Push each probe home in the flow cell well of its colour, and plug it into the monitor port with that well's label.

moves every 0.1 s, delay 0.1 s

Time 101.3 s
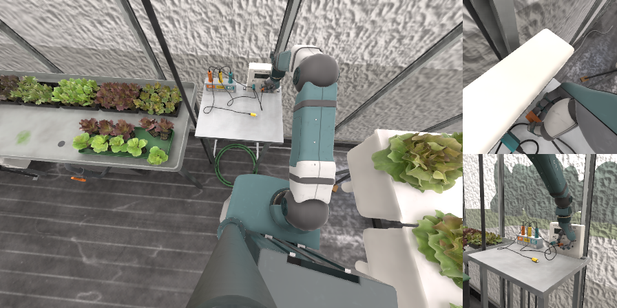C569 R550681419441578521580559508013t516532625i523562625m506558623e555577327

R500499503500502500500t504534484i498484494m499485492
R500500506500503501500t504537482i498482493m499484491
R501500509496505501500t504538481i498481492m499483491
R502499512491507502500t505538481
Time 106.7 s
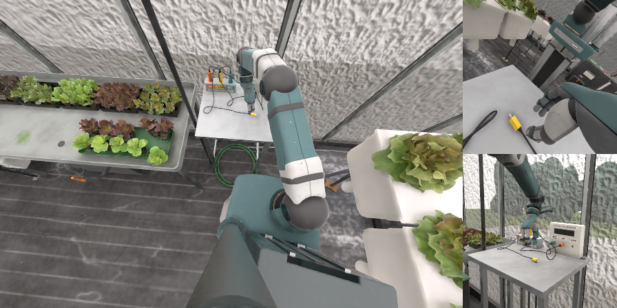C569 R529676384512599507504506400030t515525625i524569625m507570625e535586329

R507514500
R509521499500502500500
R510526499500502500500i500499500m500499500
R508525499
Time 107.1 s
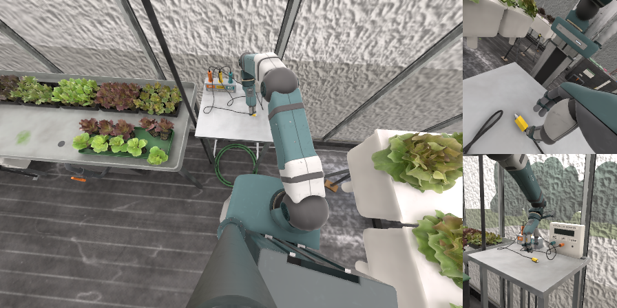C569 R532683383512599506501506400030t515525625i524569625m507570625e536589331

R504521500500501500500t501502500i501500500
R501516500t500501500i500499500m500499500
R500512500m500499500
R501511500
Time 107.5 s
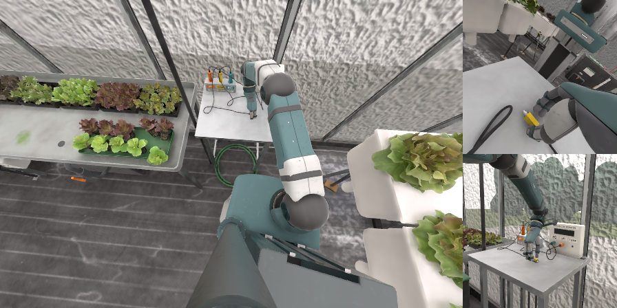C569 R534693383512599506500506400027t515526625i524568625m507568625e537596333

R500510500t500501500
R500507500t501508498i500497499m500497499
R500506502t502517495i499493498m500494499
Rt502524492i499489497m499491498
